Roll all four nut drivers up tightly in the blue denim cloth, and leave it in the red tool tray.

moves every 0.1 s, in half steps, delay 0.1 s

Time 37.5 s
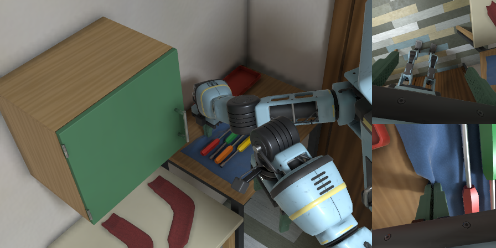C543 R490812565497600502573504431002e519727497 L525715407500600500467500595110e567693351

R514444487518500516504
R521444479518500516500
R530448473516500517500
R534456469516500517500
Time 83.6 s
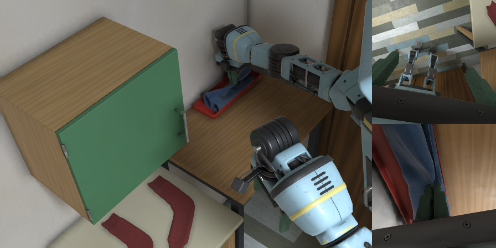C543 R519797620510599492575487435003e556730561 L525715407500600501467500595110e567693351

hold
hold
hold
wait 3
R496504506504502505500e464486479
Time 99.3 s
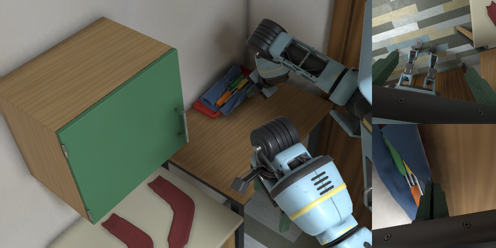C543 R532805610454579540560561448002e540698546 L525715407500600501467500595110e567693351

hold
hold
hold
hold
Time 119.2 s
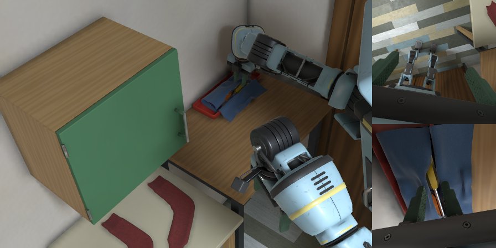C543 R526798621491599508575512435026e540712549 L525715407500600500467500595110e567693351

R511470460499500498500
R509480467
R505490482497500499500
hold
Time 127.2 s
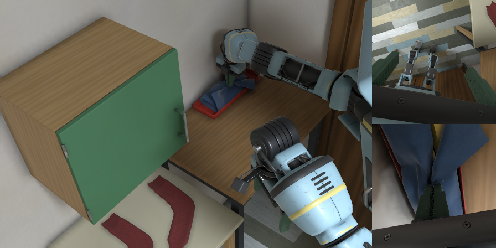C543 R515802624492599507575511435003e542720551 L525715407500600501467500595110e567693351

R490502511507500506500
R490502511508500507500
R494500505505500506500
hold
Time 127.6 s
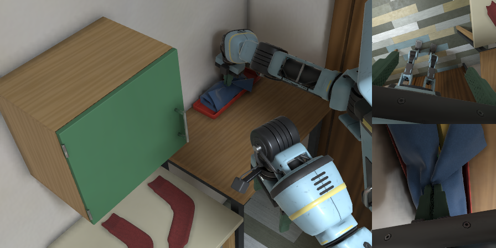C543 R513802626488599511575516436003e543721551 L525715407500600501467500595110e567693351

hold
hold
hold
hold
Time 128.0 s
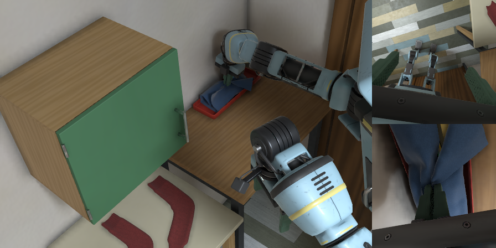C543 R513802626487598512575518436003e542720551 L525715407500600501467500595110e567693351

hold
hold
hold
hold
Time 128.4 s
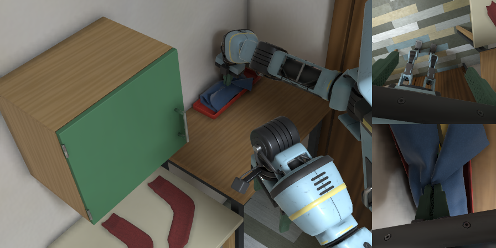C543 R513802626487598512575518436003e542720551 L525715407500600501467500595110e567693351

hold
hold
hold
hold
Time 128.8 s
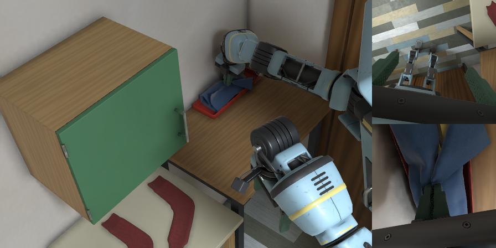C543 R513802626487598512575518436003e542720551 L525715407500600501467500595110e567693351

hold
hold
hold
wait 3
R499502503502500504500
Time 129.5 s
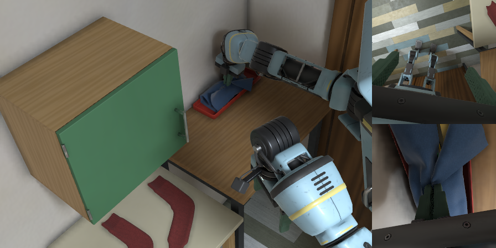C543 R513802626487598512575518436003e542720551 L525715407500600501467500595110e567693351

R497502503505500506513
R495498504509500509500
R492492506509500511521
R491490509512500512500
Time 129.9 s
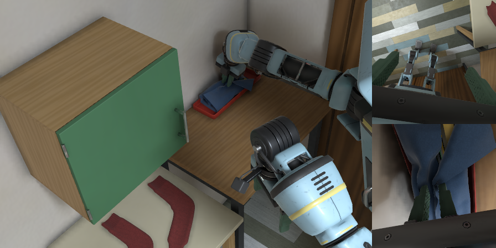C543 R512802627482597516573524437022e541718550 L525715407500600501467500595110e567693351

R489488509513500514500
R489486509513500514500
R495482509510500513500
R507472506504500505500
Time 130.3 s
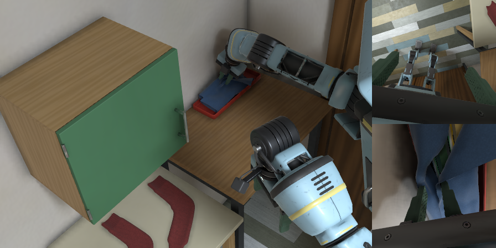C543 R510799629472593525570538439024e540712549 L525715407500600501467500595110e567693351

R521462504498500496500
R535464500491500491500
R546472499487500486500
R550480499487500486500
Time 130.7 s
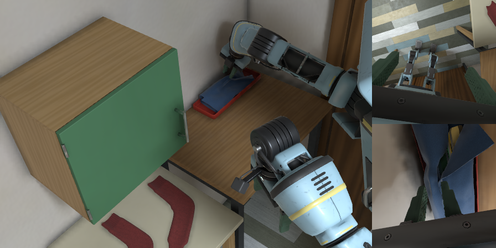C543 R515792629475594522571533438024e541707548 L525715407500600501467500595110e567693351

R546486499488500488500
R539490498491500489500
R530492498493500490500
R516496497
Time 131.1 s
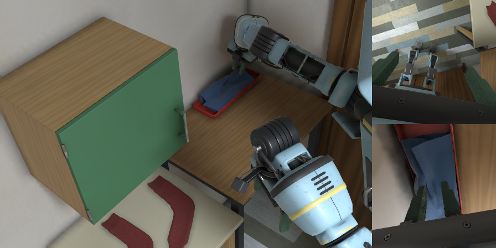C543 R525789629484598514574522436024e542706550 L525715407500600501467500595110e567693351

R506500499
hold
hold
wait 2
R479504498501500502507
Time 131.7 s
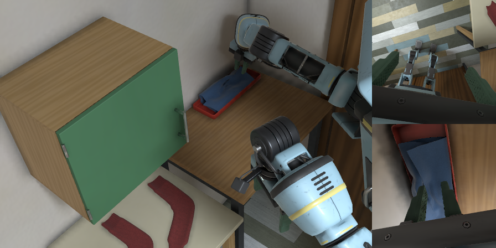C543 R526789628485598513574520436024e542706550 L525715407500600501467500595110e567693351

R461508496502500504512
R452510495503500503500
R454510495504500505504
R461508496
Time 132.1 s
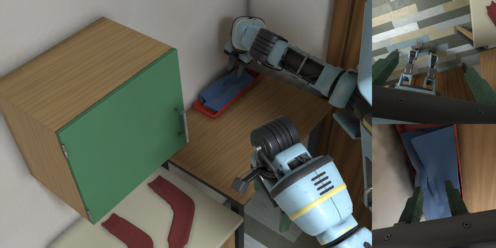C543 R520790628483598515574522436036e541708549 L525715407500600501467500595110e567693351

R471504498503500503500
R484502498
hold
R500500500
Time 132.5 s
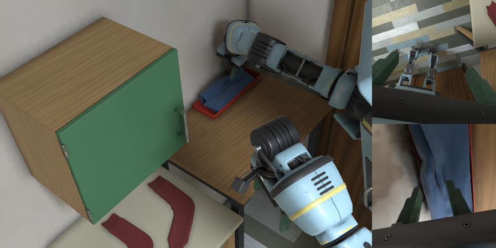C543 R513792627481597517573525437040e540710548 L525715407500600501467500595110e567693351

hold
R499502503501500502492
R495512509507500510500
R489524514515500518490
R488530517517500519500
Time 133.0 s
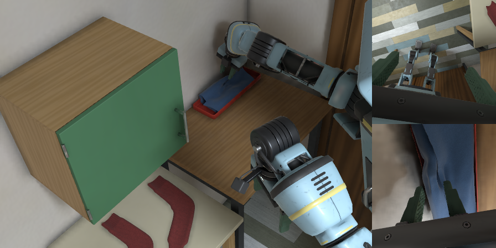C543 R512793628476595520572531438026e540709548 L525715407500600501467500595110e567693351

R490532516516500517500
R493532510509500511500
R498532505504500505500
R499526503
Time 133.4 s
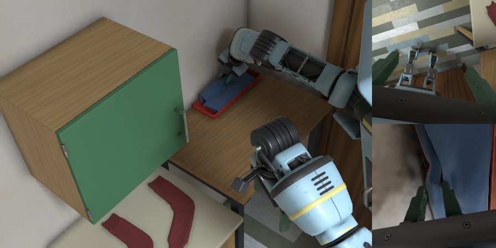C543 R510800631466590529568544441025e542710551 L525715407500600501467500595110e567693351

R500520500
R500510500
hold
hold
